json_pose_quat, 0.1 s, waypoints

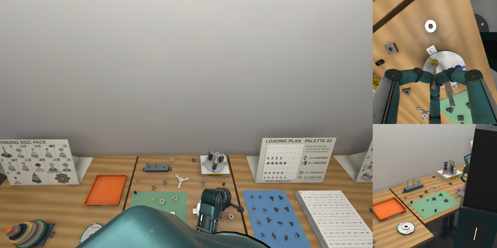R 324 107 926, -1 0 -100, -98 18 0, 4, tips 0 -11 136, 8 5 136, -8 5 136. Base. Head 50 46. Camera 82 62 1729, 45 53 -72, 76 -65 0
{"arm": {"position": [0.324, 0.107, 0.926], "rotation": [0.003, 0.642, -0.767, -0.001], "gripper": 0.004, "thumb": [0.000, -0.011, 0.136], "index": [0.008, 0.005, 0.136], "middle": [-0.008, 0.005, 0.136]}, "base": [0.000, 0.000, 0.000], "head": [0.869, 0.803]}

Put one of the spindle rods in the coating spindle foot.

{"arm": {"position": [0.324, 0.107, 0.925], "gripper": 0.009, "thumb": [0.000, -0.015, 0.135], "index": [0.011, 0.006, 0.135], "middle": [-0.011, 0.006, 0.135]}, "head": [0.853, 0.807]}
